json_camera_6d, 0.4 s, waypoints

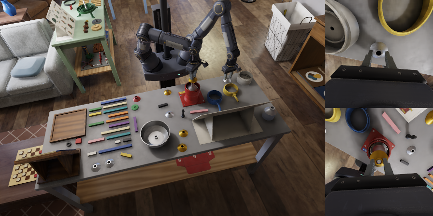R 205 -209 1323, 8 62 78, -62 65 -45, 25. L 515 -241 1563, 8 62 78, -93 33 -17, 36. Base. Camera 1151, -8 -62 -78
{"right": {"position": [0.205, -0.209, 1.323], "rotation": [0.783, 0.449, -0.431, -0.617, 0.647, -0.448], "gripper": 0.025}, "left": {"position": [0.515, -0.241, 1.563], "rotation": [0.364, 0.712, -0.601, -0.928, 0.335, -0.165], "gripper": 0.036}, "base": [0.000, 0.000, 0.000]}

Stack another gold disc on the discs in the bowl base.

{"right": {"position": [0.208, -0.182, 1.358], "rotation": [0.783, 0.449, -0.431, -0.617, 0.647, -0.447], "gripper": 0.000}, "left": {"position": [0.515, -0.239, 1.565], "rotation": [0.364, 0.711, -0.601, -0.928, 0.335, -0.165], "gripper": 0.036}, "base": [0.000, 0.000, 0.000]}
